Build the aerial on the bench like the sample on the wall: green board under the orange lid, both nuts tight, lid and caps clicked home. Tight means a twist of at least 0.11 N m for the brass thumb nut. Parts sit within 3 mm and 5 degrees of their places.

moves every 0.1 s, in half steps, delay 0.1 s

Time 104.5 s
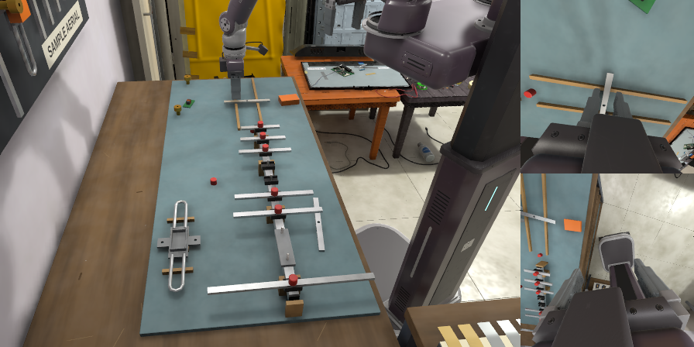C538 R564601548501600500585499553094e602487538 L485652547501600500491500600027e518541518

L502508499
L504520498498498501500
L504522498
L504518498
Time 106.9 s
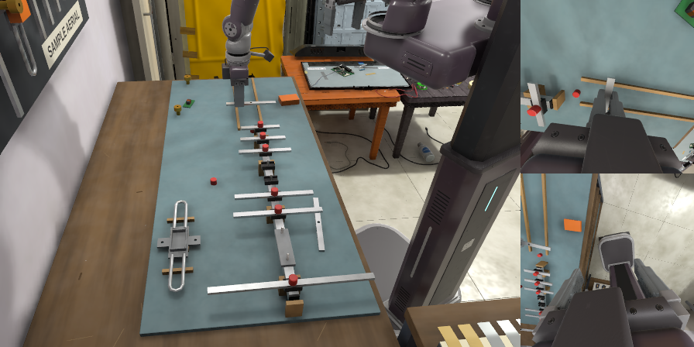C538 R564601548501600500585499553094e602487538 L489646520500600501490499600010e517528506

L522468372
L522474372
L521482370
L521490370
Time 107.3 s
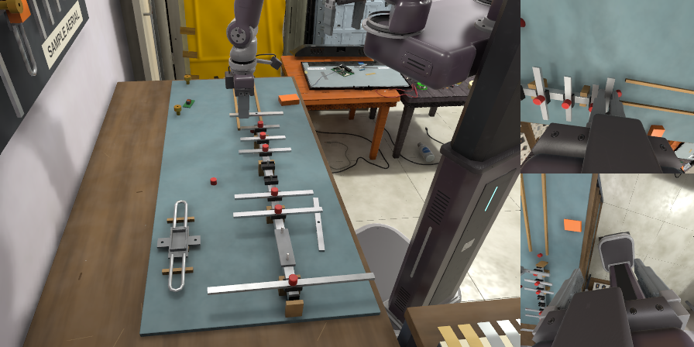C538 R564601548501600500585499553094e602487538 L492640494500600501490499600010e516519489

L523494370e507492408
L521496370e510496406
L522498372500500500500e510500408
L521498379e510502413
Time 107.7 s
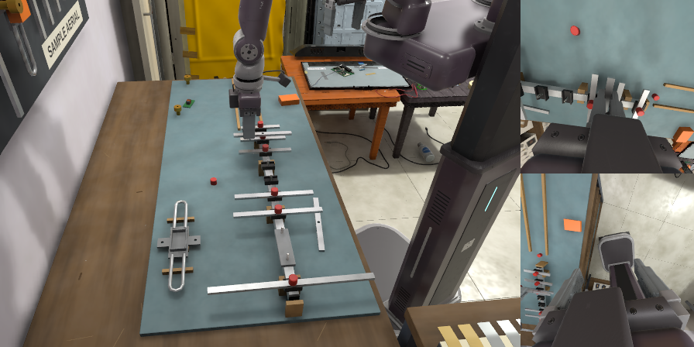C538 R564601548501600500585499553094e603488538 L496640467500600501490499600010e517516470

Re496500500 L517506405e511510433
L512512434
L507510467
hold
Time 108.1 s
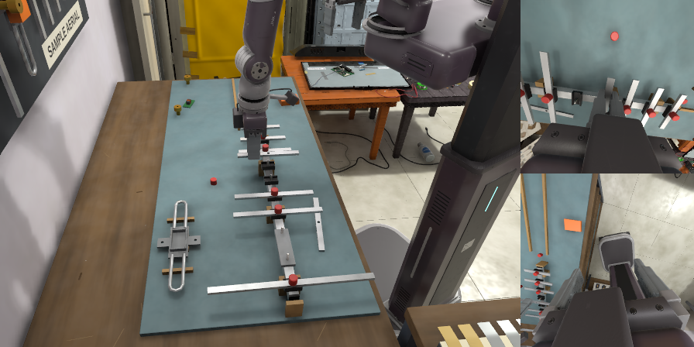C538 R564601548501600500585499553094e602487538 L499641449500600501490499600010e519518455

hold
hold
L502500499
hold
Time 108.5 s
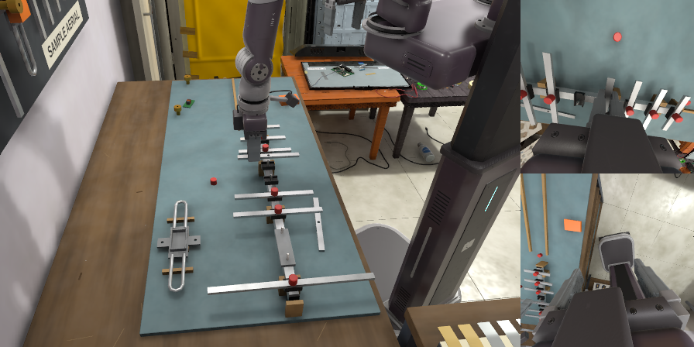C538 R564601548501600500585499553094e602487538 L499641449500600500490500600010e519518455

hold
L503504501
L503510501
L501514502
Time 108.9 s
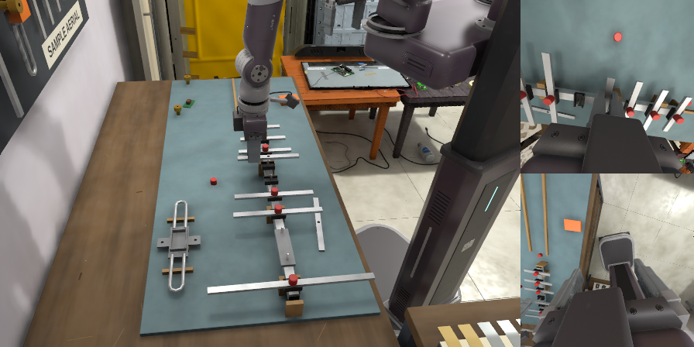C538 R564601548501600500585499553094e602487538 L499643449500600500490500600010e519519455

L500514500
L502514499
L503514501
L503512501
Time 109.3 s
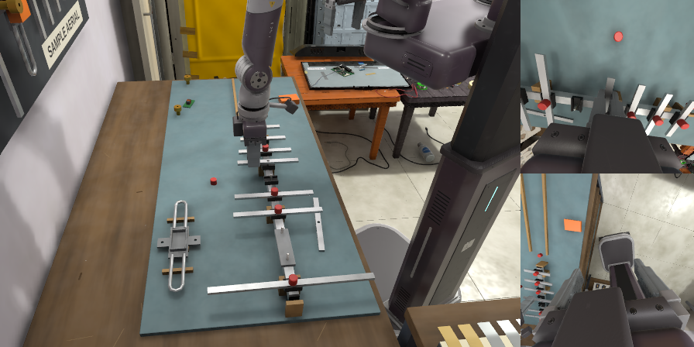C538 R564601548501600500585499553094e602487538 L499646449500600500490500600010e518522454

L503510501
hold
L502500499
L502500499498498501500
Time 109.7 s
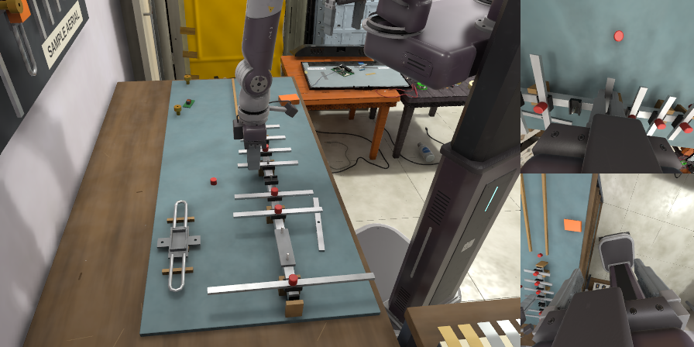C538 R564601548501600500585499553094e602487538 L499648449500600500490500600010e517524454

hold
L503500501500500500500
hold
hold
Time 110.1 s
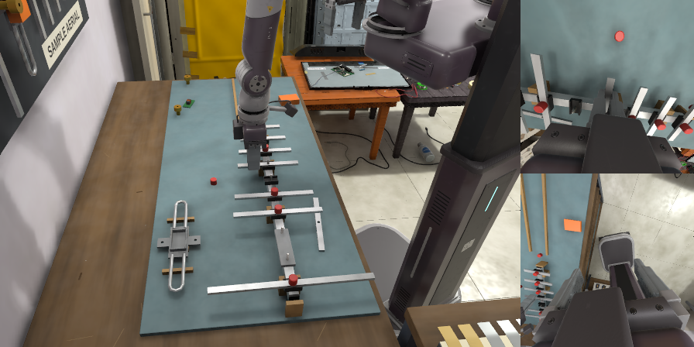C538 R564601548501600500585499553094e602487538 L499648449500600500490500599010e517524454

L503498501500500500512
hold
L502496499
L502492499
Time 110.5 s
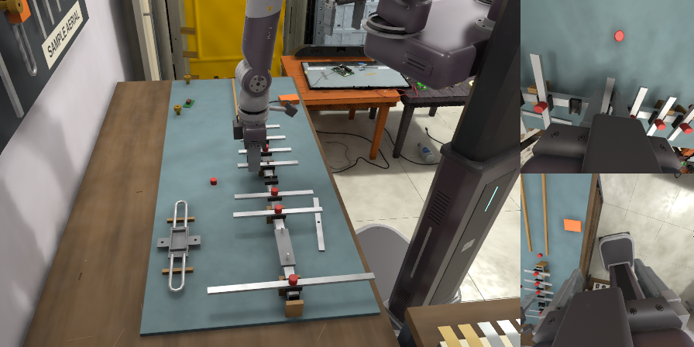C538 R564601548501600500585499553094e602487538 L499648449500600500490500599022e517524454

L502476504
L501460511500498500507
L500462534500484500500
L501476561500468500500
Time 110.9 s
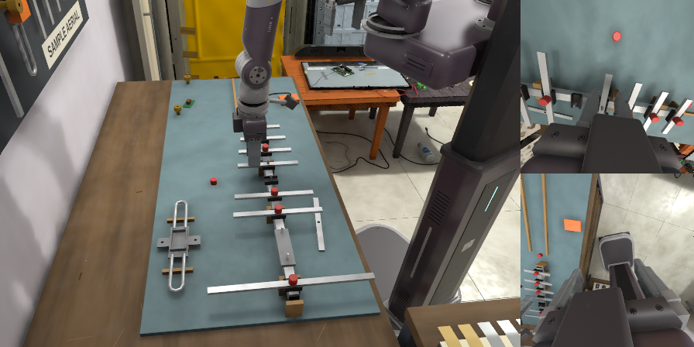C538 R564601548501600500585499553094e602487538 L498642450500600500488500599029e518520455

L500486593500448500500
L499490616498432501500
L500494627500424500500
L501494632500422500500
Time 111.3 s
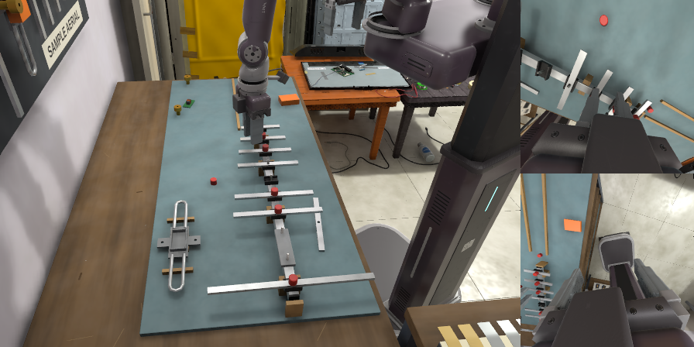C538 R564601548501600500585499553094e602487538 L498640471500600499451501587029e518516469

L501494629500424500500
L501498624503428501500
L502512606503446501500
L502526583503466501500
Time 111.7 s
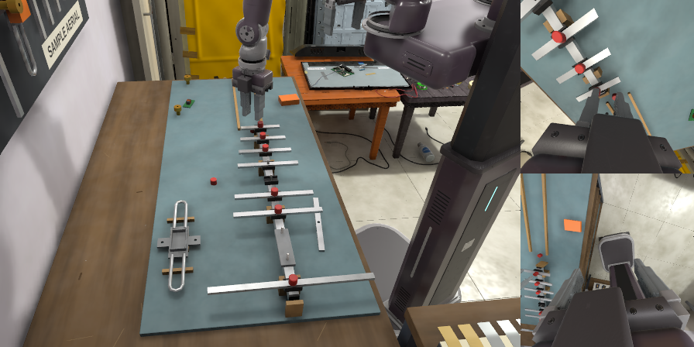C538 R564601548501600500585499553094e602487538 L498639497500600498414501551029e519516488

L502540554503484501500
L501544531
L503530514
hold
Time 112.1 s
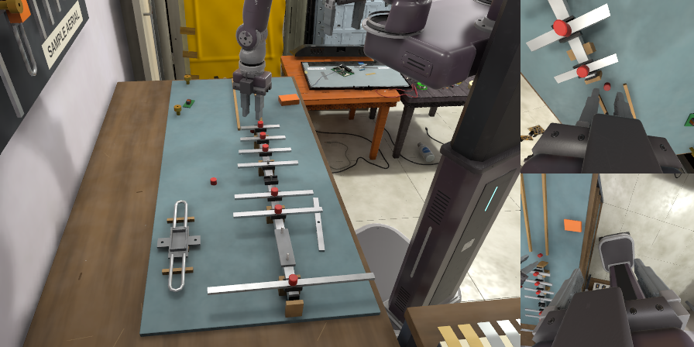C538 R564601548501600500585499553094e602487538 L498648507501600499409501541029e518524497

L503500501
hold
hold
hold
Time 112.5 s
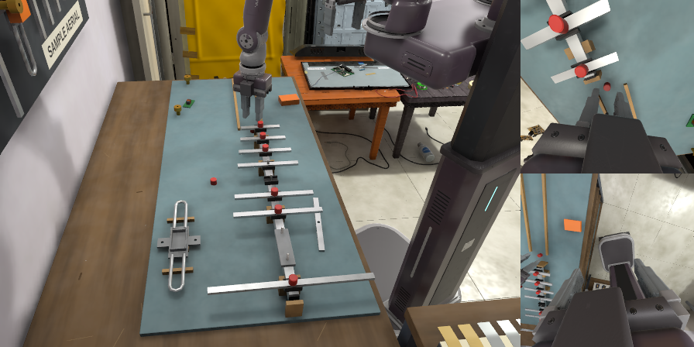C538 R564601548501600500585499553094e602487538 L498648507500600500409500542029e518525498

L504520498
L504542498
L504550498
L504544498
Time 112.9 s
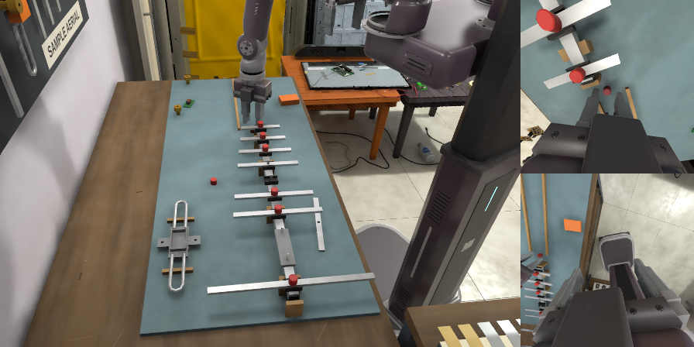C538 R564601548501600500585499553094e602487538 L498654507501600499409501542029e517529498

L504528498
L502510499501500502470
L503500501
hold
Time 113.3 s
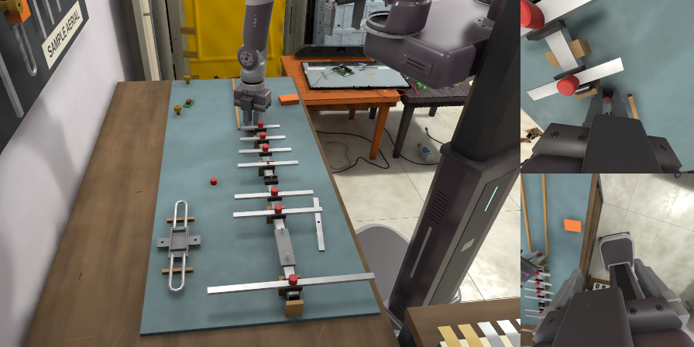C538 R564601548501600500585499553094e602487538 L498659507500600500409500542014e516535499

hold
L502498499
hold
L502494499
L502470499
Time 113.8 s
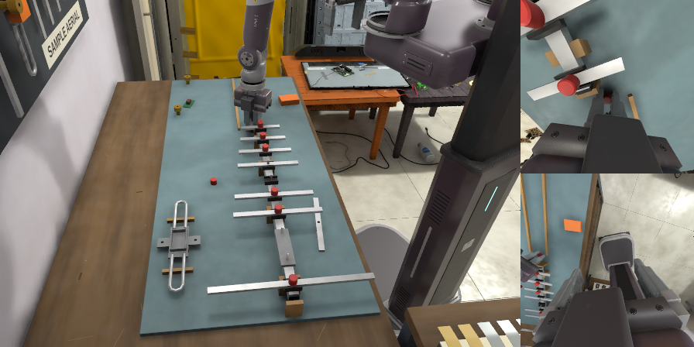C538 R564601548501600500585499553094e602487538 L498659507500600500409500542015e516535499

L504442498
L503420489
L506412477e526428472
Re500500500 L510426456e521436459
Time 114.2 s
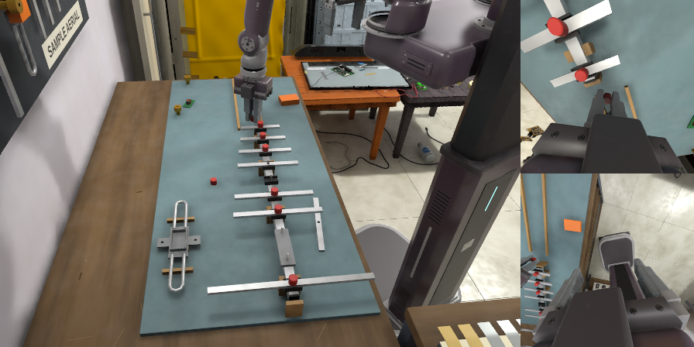C538 R564601548501600500585499553094e602487538 L498647506499600500409499542015e518526497

L516448432
L517472402499498498500
L519488380
L525498366499500498500
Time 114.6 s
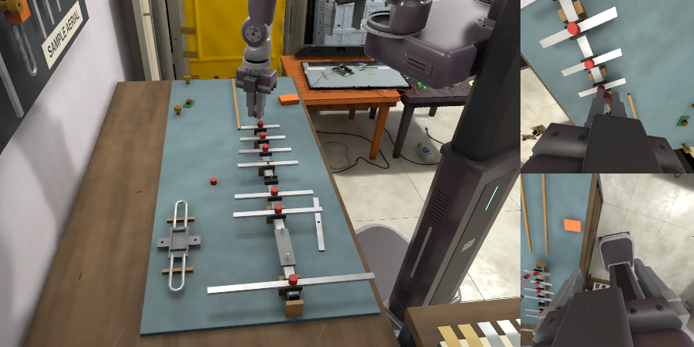C538 R564601548501600500585499553094e602487538 L501638490500600501409500541015e521515487

L527500365
L526502368
L525502373
L521508400
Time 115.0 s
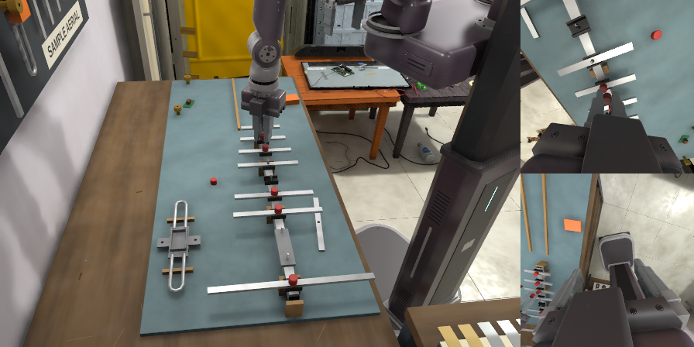C538 R564601548501600500585499553094e602487538 L505639462500600501409500542014e521514466

L516512432
L510510463
L504504486
hold
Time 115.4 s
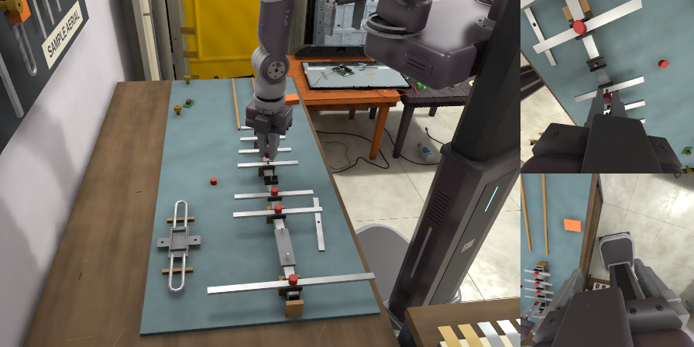C538 R564601548501600500585499553094e602487538 L507641450501600500409500541014e522516455

hold
L502500499
hold
hold
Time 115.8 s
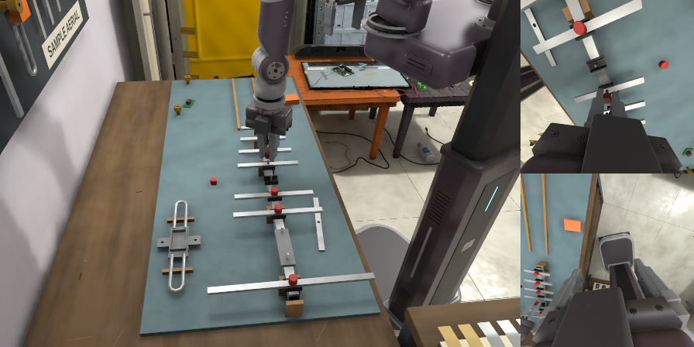C538 R564601548501600500585499553094e602487538 L507641450501600500409501541014e522516454

L502504499
L503510501
L503514501
L503514501
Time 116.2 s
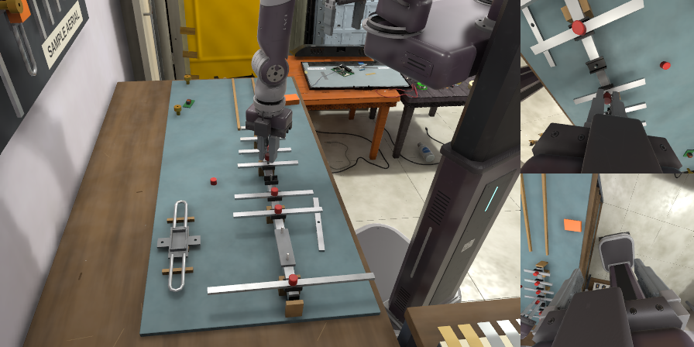C538 R564601548501600500585499553094e602487538 L507643450501600500409501541014e522517454

L503512501
L502512499
L502510499
L503508501
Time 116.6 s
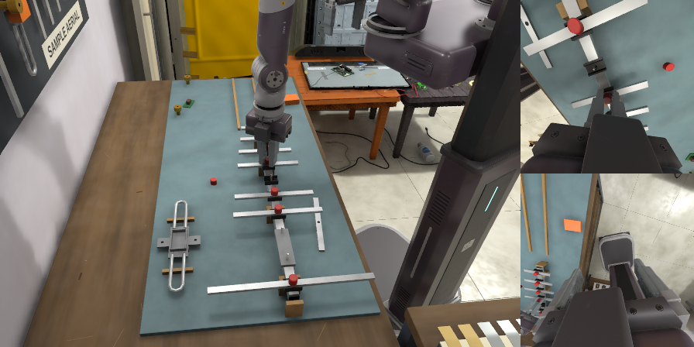C538 R564601548501600500585499553094e602487538 L507646450501600500409501542015e521520454

L502508499
hold
hold
L502502499500500500513
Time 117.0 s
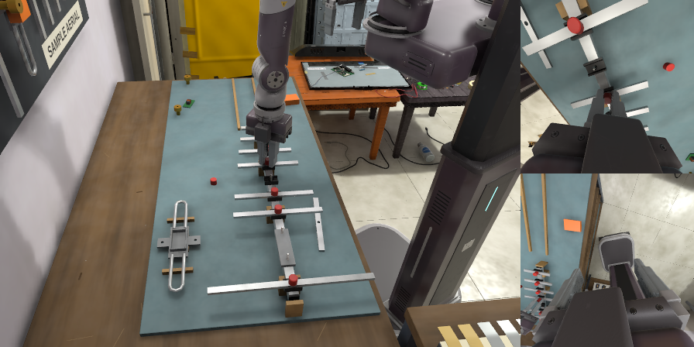C538 R564601548501600500585499553094e602487538 L507646450500600500409500541014e521521454

L502498499
hold
L503490501
L504472503
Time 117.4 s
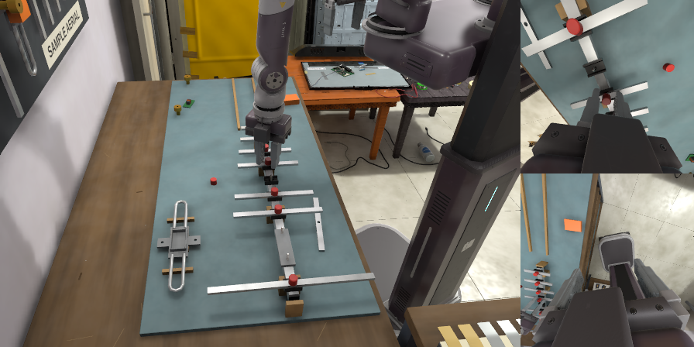C538 R563601548501600500585499553094e602487538 L507646449501600500409501541027e521521454

L504454498
L510456485502498499500
L518468470502494499497e525474480
L531486444500486500500e528490460
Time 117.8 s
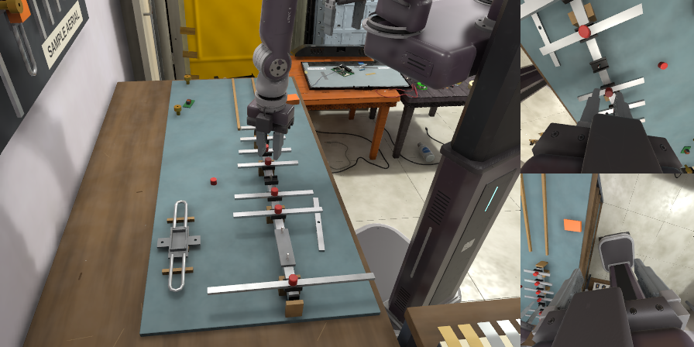C538 R564601548501600500585499553094e602487538 L509638448500600500409500541027e523514454

L545498423500480500500e532502442
Re498500501 L556506406500476500500e541508428
L562508396500472500500
L565508392499470498500
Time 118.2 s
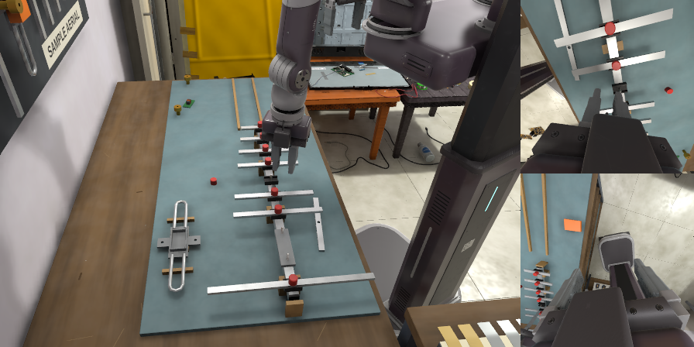C538 R564601548501600500585499553094e602487538 L517638431500600501404499527024e531514442

L564510391499472498500
L561510399497474499500
L555512409497478499500
L542524430497486499500
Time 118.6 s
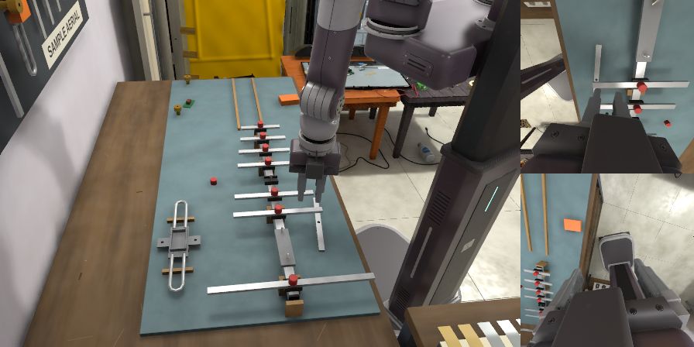C538 R564601548501600500585499553094e602487538 L530640409499600501400499508024e541517427

L528538455
L515548478
L507548492
L504530498
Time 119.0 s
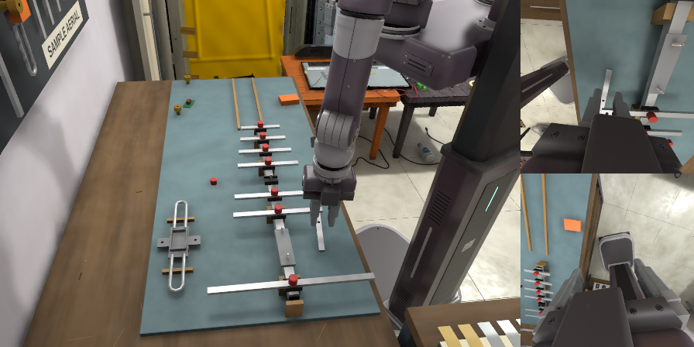C538 R564601548501600500585499553094e602487538 L534649401500600501400500504024e546524419

L503512501
hold
hold
hold
